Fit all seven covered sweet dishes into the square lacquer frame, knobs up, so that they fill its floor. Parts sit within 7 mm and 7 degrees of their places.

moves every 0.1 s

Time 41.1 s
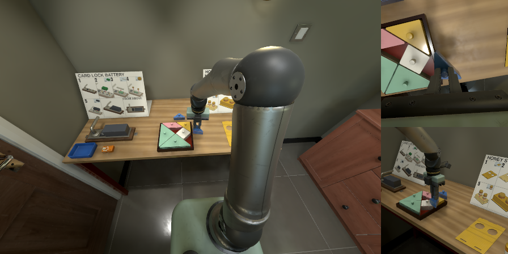C549 R513635368500600500600500495013e533524296

R458498513500463500500
R458500513500463500500
R457500513500463500500
R459502513500464500500
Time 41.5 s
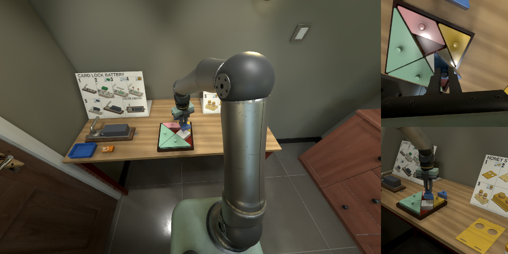C549 R494634374501600500586500551013e528529304

R461505512500465501500
R468509510500472501500
R481513506500484500500e497511516
R492512502500493500500e500506510
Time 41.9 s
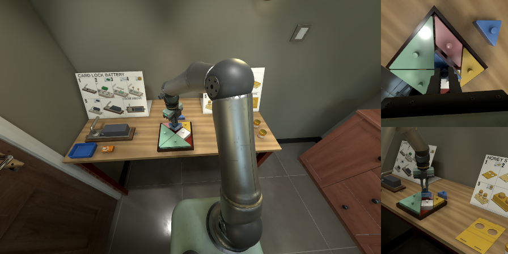C549 R480639378501600499558500582013e525535313

hold
hold
R500500500
R500500500500500500500
R500502500
